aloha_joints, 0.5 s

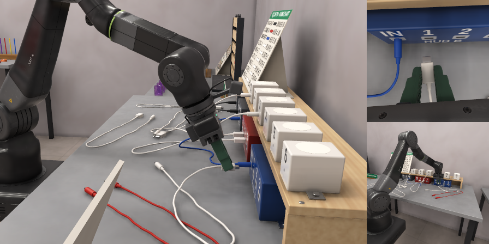R joints 17 40 70 12 45 -27, 675 -215 60, 45 3 -89, 6 -100 0, 17. Torso joints 299. Base. Camera 642 -938 362, -8 96 -28, 100 9 1
[0.291, 0.697, 1.217, 0.217, 0.794, -0.470, 0.16, 0.299, 0.000, 0.000, 0.000]

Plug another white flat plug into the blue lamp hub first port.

[0.272, 0.738, 1.190, 0.171, 0.759, -0.371, 0.09, 0.299, 0.000, 0.000, 0.000]
